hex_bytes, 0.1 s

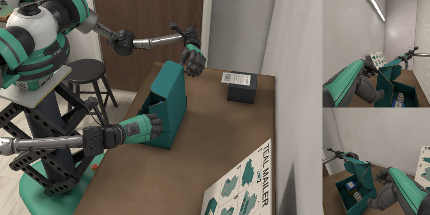R -70 693 781, 12 68 73, 95 -29 12, 57, tips 15 11 124, 21 82 125, 4 83 125, -13 83 122, -27 86 110. L 68 681 1057, -44 54 -72, -47 54 69, 52, tips 15 -14 124, 21 -81 125, 4 -80 125, -13 -81 122, -27 -82 110. Base. Camera 861, -1 63 78, 100 2 0

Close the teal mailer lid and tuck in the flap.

7F78AB8317DE87173068680080080080080080080080080080080080080080080080080080080080080075C800800800800800800800800800800800800800800800800800800
